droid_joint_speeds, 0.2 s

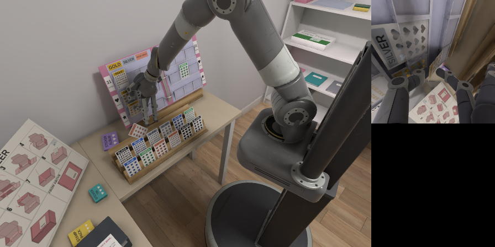R joints -27 31 -24 111 67 29 120, 694 138 935, 48 29 -83, -88 14 -46, 13, tips 0 -19 176, 30 124 158, 0 17 179, -30 124 158. Torso joints 730. Base. Camera 8 639 1558, 44 -58 -68, -81 -59 -3

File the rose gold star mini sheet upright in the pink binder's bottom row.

[-0.07, -0.07, -0.07, 0.00, -0.15, 0.04, 0.14, 0.91, 0.000, 0.000, 0.000, 0.000, -0.006, 0.000, 0.000, 0.000, 0.000, 0.000, -0.007, 0.003, 0.000, 0.000, 0.000, 0.00]
